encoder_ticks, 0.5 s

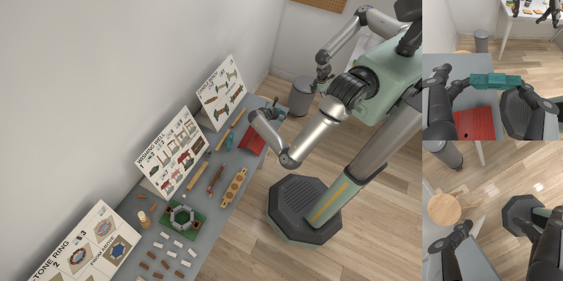R joints 86 23 -125 114 -74 -16 3, 371 -194 150, -2 -27 -96, -100 2 2, 72, tips 0 -46 145, 23 102 130, 0 44 146, -23 102 130. L joints -5 29 -7 101 -71 -10 106, 415 108 143, 19 -79 -58, -96 -26 5, 76, tips 0 51 145, 23 -79 144, 0 -42 143, -23 -79 144. Torso joints 905. Base. Camera -217 1043 1295, 48 -35 -81, -57 -82 1
3028,2309,630,3343,1207,1863,2079,72,0,-46,145,23,102,130,0,44,146,-23,102,130,1996,2378,1970,3194,1241,1936,3253,76,0,51,145,23,-79,144,0,-42,143,-23,-79,144,905,0,0,2048

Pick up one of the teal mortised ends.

3028,2309,630,3343,1206,1863,2080,72,0,-46,145,23,103,129,0,44,146,-23,103,129,2005,2471,1922,3182,1257,2091,3232,60,0,19,140,23,-79,145,0,0,129,-23,-79,145,904,0,0,2048
